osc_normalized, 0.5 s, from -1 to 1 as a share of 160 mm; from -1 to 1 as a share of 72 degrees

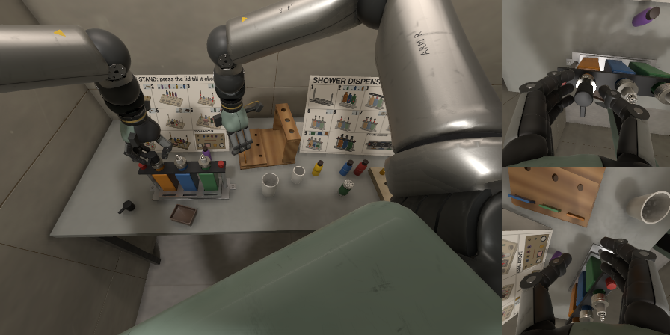R 550 -179 167, -1 0 -100, -100 -8 1, 45, tips 0 -32 145, 23 30 146, 0 30 146, -23 30 147. L 585 71 197, 6 7 -100, -41 -91 -9, 38, tips 0 29 145, 23 -26 146, 0 -27 147, -23 -27 146. Base. Head -26 55. Camera 121 -32 666, 51 -25 -82, -43 -90 0

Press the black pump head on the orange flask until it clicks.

[0.000, 0.000, 0.000, 0.000, 0.000, 0.000, 0.30, 0.000, 0.000, 0.000, 0.000, 0.000, 0.000, 0.000, 0.000, 0.000, 0.000, 0.000, 0.000, 0.000, 0.010, 0.097, -0.003, 0.002, 0.000, 0.48, 0.000, -0.021, -0.007, 0.000, 0.010, 0.000, 0.000, 0.009, 0.000, 0.000, 0.010, 0.000, 0.000, 0.000, 0.000, 0.000, 0.000]
